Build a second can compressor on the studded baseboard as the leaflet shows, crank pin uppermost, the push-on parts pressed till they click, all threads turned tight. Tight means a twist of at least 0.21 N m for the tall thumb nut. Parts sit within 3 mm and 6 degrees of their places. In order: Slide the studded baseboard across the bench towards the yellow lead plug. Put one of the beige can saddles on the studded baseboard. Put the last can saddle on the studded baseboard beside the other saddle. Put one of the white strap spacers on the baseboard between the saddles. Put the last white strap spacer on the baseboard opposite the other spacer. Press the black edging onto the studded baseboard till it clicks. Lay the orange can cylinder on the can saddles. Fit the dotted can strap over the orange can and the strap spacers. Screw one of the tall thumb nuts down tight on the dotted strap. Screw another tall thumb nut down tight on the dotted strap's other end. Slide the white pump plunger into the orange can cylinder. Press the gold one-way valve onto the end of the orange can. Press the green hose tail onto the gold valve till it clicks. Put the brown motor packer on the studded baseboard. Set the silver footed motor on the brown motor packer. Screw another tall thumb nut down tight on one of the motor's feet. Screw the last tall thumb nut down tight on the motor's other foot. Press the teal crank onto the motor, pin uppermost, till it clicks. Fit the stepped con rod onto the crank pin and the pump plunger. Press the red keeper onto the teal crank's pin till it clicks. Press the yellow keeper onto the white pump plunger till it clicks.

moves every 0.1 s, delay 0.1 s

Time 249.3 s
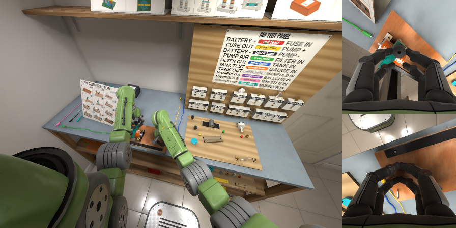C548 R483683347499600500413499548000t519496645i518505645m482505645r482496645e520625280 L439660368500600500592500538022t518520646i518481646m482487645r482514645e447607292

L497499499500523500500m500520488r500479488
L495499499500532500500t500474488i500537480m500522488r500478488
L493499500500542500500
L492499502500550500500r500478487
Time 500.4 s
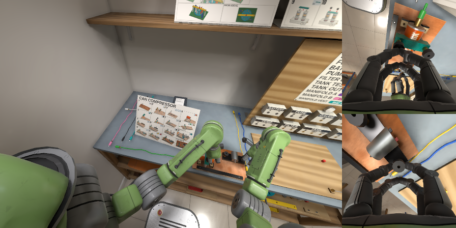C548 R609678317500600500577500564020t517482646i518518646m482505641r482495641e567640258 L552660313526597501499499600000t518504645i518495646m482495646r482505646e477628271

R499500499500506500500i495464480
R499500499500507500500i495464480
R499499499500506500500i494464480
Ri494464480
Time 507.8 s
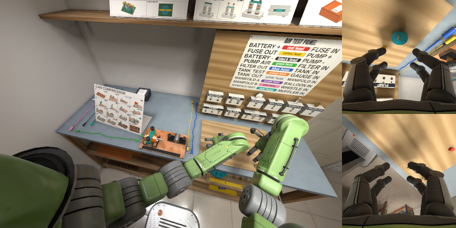C548 R608657316500600500583500556038t518473646i518527646m482526646r482474646e566623257 L564675344493586550401500488057t518537646i518464647m482464647r482536647e499621277

Lt500499500
Li500501500m500501500r500499500
L498498500
hold
hold
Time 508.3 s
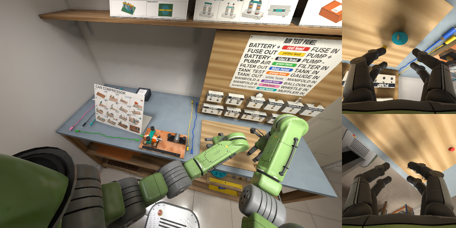C548 R608657317500600500583500556038t518473646i518527646m482526646r482474646e566623258 L564675344494586550401500488056t518536646i518464647m482464647r482536647e499621277

L499499499
hold
L499502496504500500500
L499508492512501501500
L499514488521501502500
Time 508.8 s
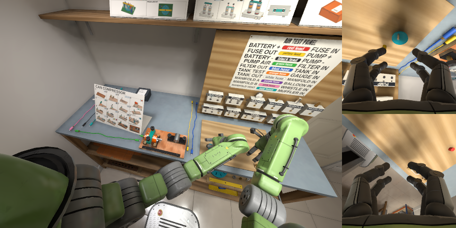C548 R608657317500600500583500556038t518473646i518527646m482526646r482474646e566623257 L564675344493584554401500488056t518536646i518464647m482464647r482536647e499621276

L500516486527501503500
L500517489528501503500
L499518497525501502500
L499516505517501501500
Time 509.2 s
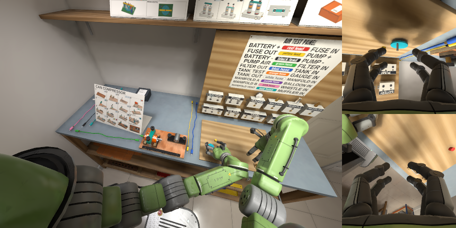C548 R608657317500600500583500556038t518473646i518527646m482526646r482474646e567623258 L564682341491560580401500489056t518536646i518464647m482464647r482536647e497629268

L498513510508501501500
L497507510
L497503505
hold
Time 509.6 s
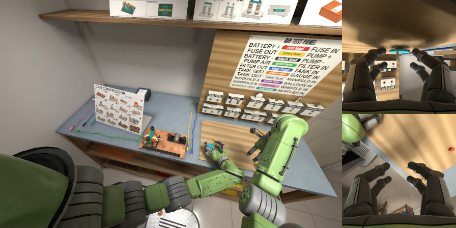C548 R608657317500600500583500556038t518473646i518527646m482526646r482474646e566623258 L563686344491550586401499489056t518536646i518464647m482464647r482536647e499630267

hold
hold
hold
hold
hold
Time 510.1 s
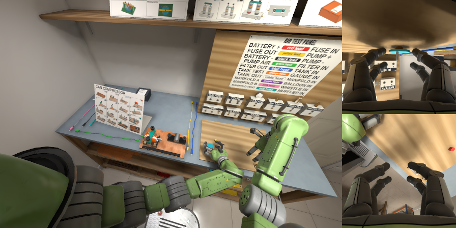C548 R608657317500600500583500556038t518473646i518527646m482526646r482474646e566623258 L564686344491550586401500490056t518536646i518464647m482464647r482536647e499631268

hold
hold
Lt500495501i500505500m500505500r500495500
hold
Lt500495500i500505500m500505500r500495500
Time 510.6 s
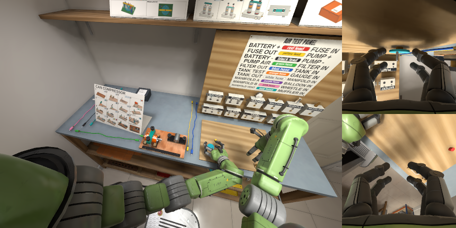C548 R608657317500600500583500556038t518473646i518527646m482526646r482474646e566623258 L564686344491550586401500490054t518535646i518465647m482465647r482535647e499631268

Lt500494500i500506500m500505500r500495500
Lt500494500i500506500m500505500r500495500
Lt500495500i500506500m500505500r500495500
Lt500500499i500501500m500505500r500495500
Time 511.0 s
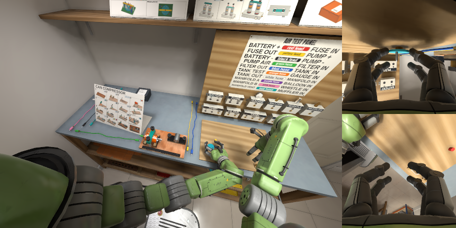C548 R608657317500600500583500556038t518473646i518527646m482526646r482474646e566623258 L564686344491550586401500490042t518528647i518470647m482472647r482528647e499631268

Li500501499m500505500r500495500
Lm500505500r500495500
Li500501499m500505500r500495500
Lm500505500r500495500
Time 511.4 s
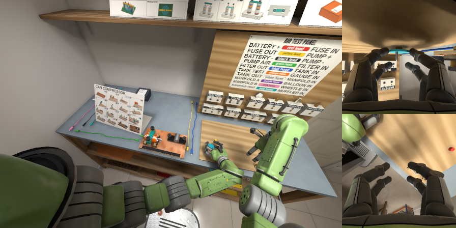C548 R608657317500600500583500556038t518473646i518527646m482526646r482474646e566623258 L564686344491550586401500490043t518529646i518470647m482477647r482523647e499631268

Lt500500501m500505500r500495500
Lm500505500r500495500
Lm500505500r500495500
Lt500500499m500505500r500495500
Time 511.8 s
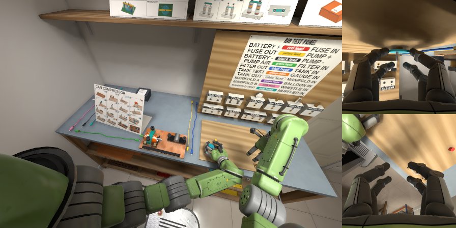C548 R608657317500600500583500556038t518473646i518527646m482526646r482474646e566623258 L564686344491550586401500490043t518530647i518470647m482483647r482517647e499631268

Lm500506500r500494500
Lm500506500r500494500
Lm500506500r500494500
Lm500506500r500494500
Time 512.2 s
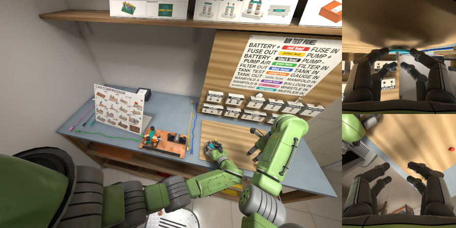C548 R608657317500600500583500556038t518473646i518527646m482526646r482474646e566623258 L564686344491550586401500490043t518530646i518471647m482490647r482510647e499631268

Lt500497500i500505499m500504498r500496498
Lt500491498i500513497m500511494r500489494
Lt500486496i500520494m500517490r500483490
Lt500485496i500521494m500518490r500482490
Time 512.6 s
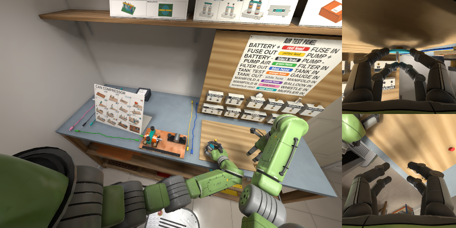C548 R608657317500600500583500556038t518473646i518527646m482526646r482474646e566623258 L564686344491550586401500490041t518529646i518472646m482494646r482506646e499631268

hold
hold
Rt500504500i500496500m500496500r500505500 L498486496
L496473493500499498500
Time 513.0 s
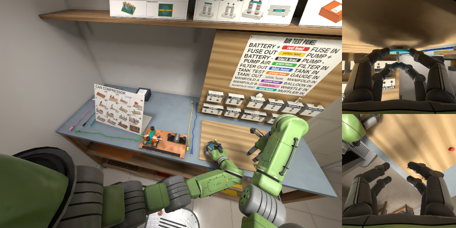C548 R608657317500600500583500556038t518473646i518527646m482526646r482474646e566623258 L564686344491550586401500490039t518528646i518473646m482495645r482505645e499631268

Rt500504500i500496500m500496500 L487468490500494490500
Rt500504500i500496500m500496500r500505500 L478471489499488481500
Rt500504500i500496500m500496500 L472479491498484475500
Rt500504500i500496500m500496500r500504500 L469486494498481473500
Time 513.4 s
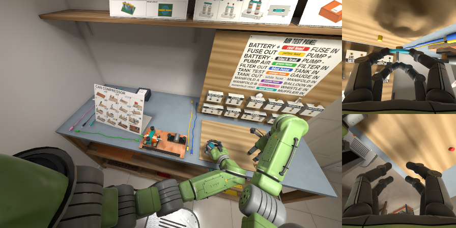C548 R608657317500600500583500556029t518478646i518523646m482522646r482479646e566623258 L559675341492553585403513482039t518528646i518473646m482495645r482505645e491633265

Rt500504500i500496500m500496500r500505500 L469492496498479473500
R497499500500499500500t500504500i500496500m500496500 L471495496497479473500
R483499505499495502500t500504500i500496500m500496500r500505500 L472497497497479473500
R467498511498489503500t500504500i500496500m500496500r500505500 L472497497498478473500
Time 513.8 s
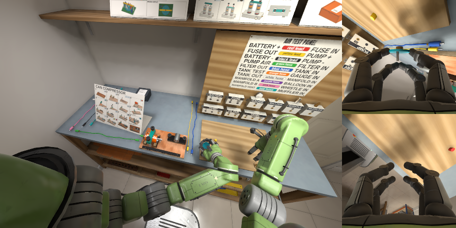C548 R608657317500600500582500557019t518483646i518518646m482517646r482484646e567622258 L547671338491559580424547456039t518528646i518473646m482495645r482505645e480636262

R452497517498483505500t500504500i500496500m500496500r500505500 L473497497498477474500
R444497520498478507500t500504500i500496500m500496500r500505500 L474498497498477475500
R441497522498474510500t500504500i500496500m500495500r500505500 L474498497498477475500
R441498522498471511500t500504500i500496500m500495500r500505500e490476515 L475499497498477476500e490502498
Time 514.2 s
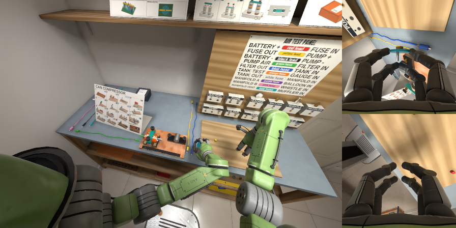C548 R590657323493600496567507574009t518488646i518513646m482512646r482490647e562617260 L537670337490566575464568436039t518528646i518473646m482495645r482505645e472638261

R441499523499470513500t500504500i500496500m500495500r500505500 L475500498498476476500
R441500523500469514500t500504500i500496500m500495500 L475501498498476476500
R440501522502468515500t500504500i500496500 L475502498497475477500
R440501522503469515500i500495500 L476501499497475478500
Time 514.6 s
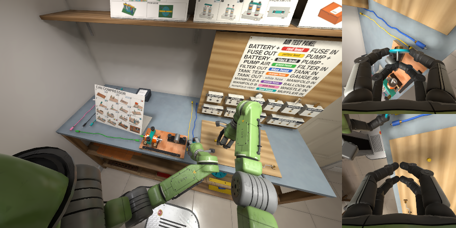C548 R565658333480597487528518594000t518493646i518509646m482508647r482494647e558611268 L526672336490572569513570430039t518528646i518473646m482495645r482505645e464640259

R440503522504470515500t500503499i500495498m500493497r500507497 L476502500498475478500
R441504523505472515500t500505498i500492497m500490496r500510496 L475503500498474479500
R442507522506474515500t500504498i500494497m500493497r500507497 L475505500498473480500
R444511521506477515500i500495498r500507497 L474507501498473480500
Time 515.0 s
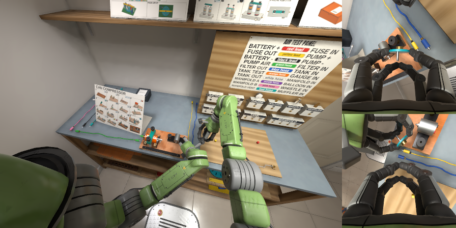C548 R540659342467592479481515597000t518495647i518507647m482507647r482495647e552610279 L516673336490577563559555441039t518528646i518473646m482495645r482505645e458640256

R450520518506481513500 L472511501498473481500
R460527515505485511500r500506497 L471516500498475483500
R478528508504492507500m500494497 L478520502498482488500
R493525503 L487520504499490493500
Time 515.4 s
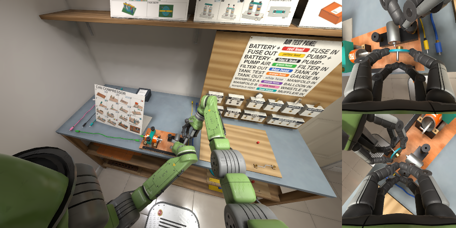C548 R519667349458587473452504587000t518495647i518507647m482507647r482495647e547614289 L505678336490582556589533468039t518528646i518473646m482495645r482505645e453640253

R500518499502500501500t500503498r500506497 L496512503500495497500
R502510499i500496498
R502509498m500495498r500506498 L501500499
R502511499m500495498r500505498
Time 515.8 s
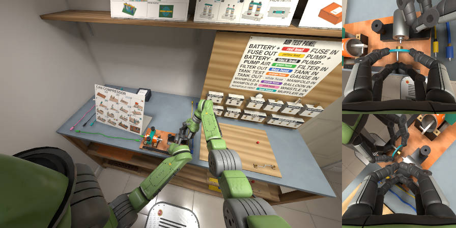C548 R517673351456586474449500586000t518494646i518507647m482506646r482494646e546618290 L502683338489583554594526478039t518528646i518473646m482495645r482505645e452641253

hold
R502511499
Rt500503499m500496499
hold
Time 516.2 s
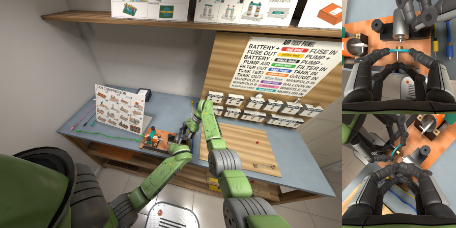C548 R517673352456586475450499586000t518494646i518507646m482506646r482493646e546618291 L502683338489583554594527477039t518528646i518473646m482495645r482505645e452641254

Rt500502499
hold
Rr500505499 L501501501
Rm500497499 L502501502
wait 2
L501500501
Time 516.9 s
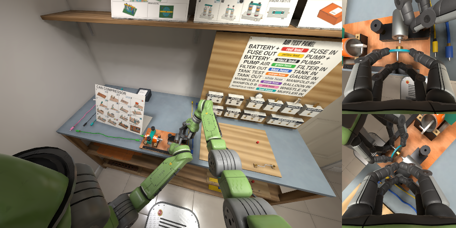C548 R517673352456586475450500586000t518494646i518507646m482506645r482493645e546618291 L502684339489583554594527477039t518528646i518473646m482495645r482505645e452642254

hold
R503512499
R503514499
R503517499
R503518499r500505499
R503519499m500498499
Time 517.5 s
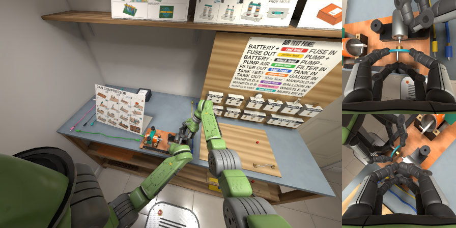C548 R517674353456586475450499586000t518494646i518507646m482506645r482493645e547618292 L503683339489583555594527477039t518528646i518473646m482495645r482505645e453642255

hold
Rr500505500
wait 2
Ri500497498 L501502505499501499500
R504520499 L501502507499501498500
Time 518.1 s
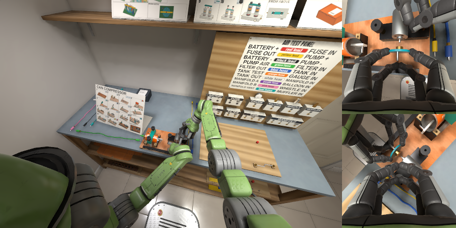C548 R517674353456587476450499587000t518494646i518507646m482506644r482493644e546618292 L503683339490583555594527477039t518528646i518473646m482495645r482505645e453642255

Rm500497500 L501502507498501497500
L501502507
L502502507
L502502506
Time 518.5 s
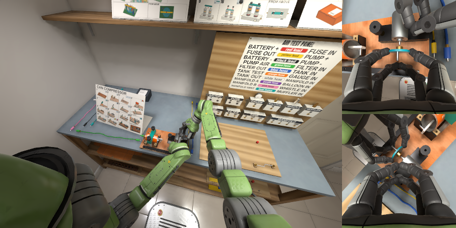C548 R517674353456587476450499587000t518494646i518507646m482506644r482493644e547618293 L503684341493584553594523476039t518528646i518473646m482495645r482505645e453642255

L502501506
hold
Rr500506500 L501501505
hold
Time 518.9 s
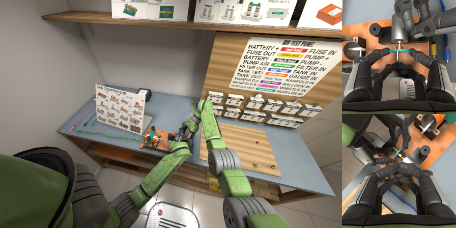C548 R517674353456587476450499587000t518494646i518507646m482506644r482493644e547618293 L503684342493584553594523476039t518528646i518473646m482495645r482505645e454642256

L501501504
hold
hold
L500502504
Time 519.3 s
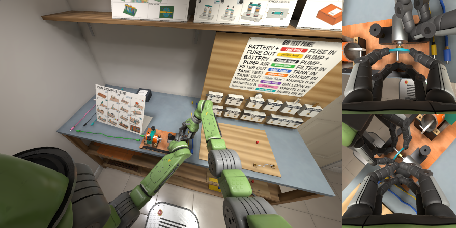C548 R517674353456587476450499587000t518494646i518507646m482506644r482493644e547618293 L503684342493584553594523476039t518528646i518473646m482495645r482505645e454642256

L500503504
Ri500496499 L501504504
L502503503499500500500i500518495
hold
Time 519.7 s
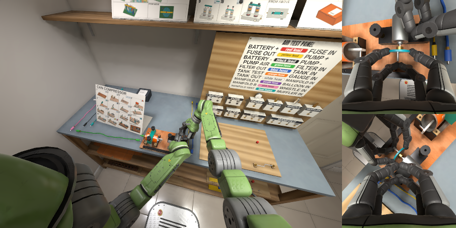C548 R517674353456587476450499587000t518494646i518507646m482506644r482493644e547618293 L503684342493584553594523476039t518528646i518474646m482495645r482505645e454642256

L502502503
Rm500496500 L502501503
L502500503
L501500503
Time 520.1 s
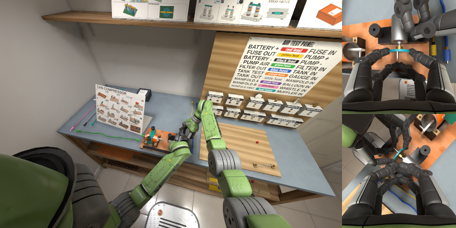C548 R517674353456587476450499587000t518494646i518507646m482506644r482492644e547618293 L503684342493585553594523476039t518528646i518473646m482495645r482505645e454642256

hold
L500502504
hold
L501502504
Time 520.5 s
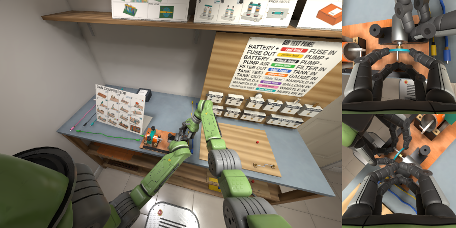C548 R517674353456587476450499587000t518494646i518507646m482505644r482492644e547618293 L503684342493585553594523476039t518528646i518473646m482495645r482505645e454642256

Rr500507500
hold
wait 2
L501502504
L502503505
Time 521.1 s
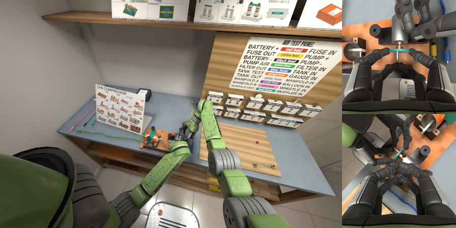C548 R517674353456587476450499587000t518494646i518507646m482506644r482492644e547618293 L503684342493585553594523476039t518528646i518473646m482495645r482505645e454642256

L502504505
L501503504
hold
hold
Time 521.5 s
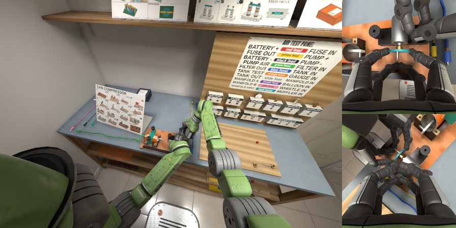C548 R517674353456587476450499587000t518494646i518507646m482506644r482492644e547618293 L503684343493585553594523476039t518528646i518473646m482495645r482505645e454642257

L501503504
L501502505
L502502506
L502502506
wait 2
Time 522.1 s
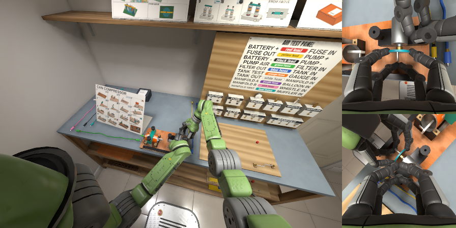C548 R517674353456587476450499587000t518494646i518507646m482506644r482493644e547618293 L503684343493585553594523476039t518528646i518473646m482495645r482505645e455642257

Lt500508500i500494500
Lt500510500
Lt500510500i500494500
Lt500504500i500493500
L501502504t500498500i500497500
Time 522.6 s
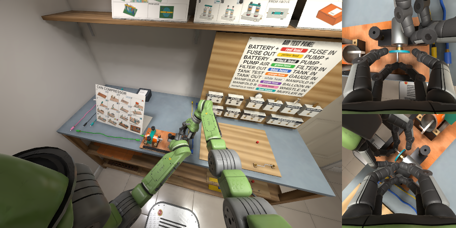C548 R517674353456587476450499587000t518494646i518507646m482506644r482492644e547618292 L504684344493585553594523476052t518537646i518468646m482495645r482505645e455642257

hold
hold
hold
hold
Rm500496500 L500502498
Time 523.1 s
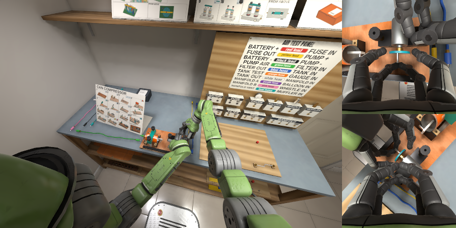C548 R517674353456587476450499587000t518494646i518507646m482506644r482493644e547618293 L504684344493585553594523476054t518535646i518465646m482495645r482505645e455642257

L499501492
L498501490
L498502491
L499502496
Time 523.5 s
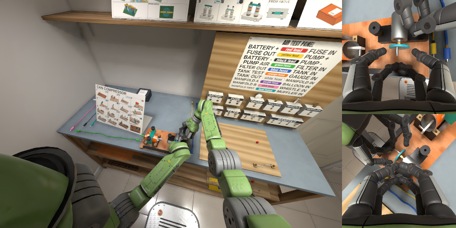C548 R517674353456587476450499587000t518494646i518507646m482505645r482492645e547618293 L503684340493585553594523475054t518535646i518465646m482495645r482505645e453642255

hold
hold
hold
Lt500493501i500503501
Lt500496502
